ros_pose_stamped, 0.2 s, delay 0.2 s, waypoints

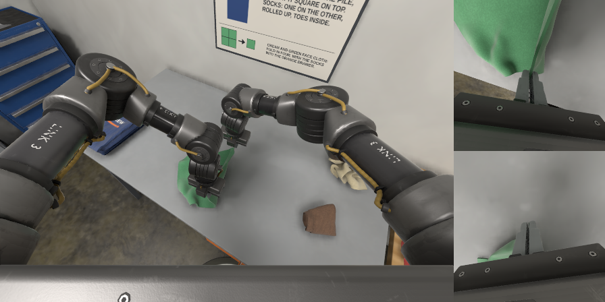R 625 -35 907, 24 -4 -97, -39 -92 -6, 3. L 400 70 907, 2 5 -100, -39 -92 -5, 4. Base. Head 0 54. Camera 123 0 1560, 58 0 -81, 0 -100 0
right_pose: {position: {x: 0.6252, y: -0.0348, z: 0.9071}, orientation: {x: -0.972, y: 0.200, z: -0.125, w: 0.004}}
right_gripper: {position: 0.0027}
left_pose: {position: {x: 0.4005, y: 0.0697, z: 0.9073}, orientation: {x: -0.980, y: 0.197, z: -0.007, w: 0.026}}
left_gripper: {position: 0.0039}
base: {forward: 0.0000, left: 0.0000, turn_left: 0.000}
head: {pan: 0.001, tilt: 0.950}

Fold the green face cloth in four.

right_pose: {position: {x: 0.5997, y: -0.0506, z: 0.9436}, orientation: {x: -0.945, y: 0.312, z: -0.098, w: -0.005}}
right_gripper: {position: 0.0000}
left_pose: {position: {x: 0.4013, y: 0.1011, z: 0.9435}, orientation: {x: -0.951, y: 0.308, z: -0.005, w: 0.024}}
left_gripper: {position: 0.0068}
head: {pan: 0.002, tilt: 0.949}
